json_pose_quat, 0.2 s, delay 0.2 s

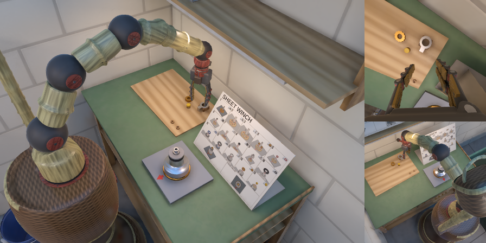R 718 144 130, -1 0 -100, 60 -80 0, 64. Base. Camera 128 -777 1104, 33 61 -72, 88 -47 0
{"arm": {"position": [0.718, 0.144, 0.130], "rotation": [0.001, -0.948, -0.319, 0.004], "gripper": 0.064}, "base": [0.000, 0.000, 0.000]}

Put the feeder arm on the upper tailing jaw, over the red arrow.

{"arm": {"position": [0.775, 0.183, 0.092], "rotation": [-0.001, -0.964, -0.264, 0.000]}}
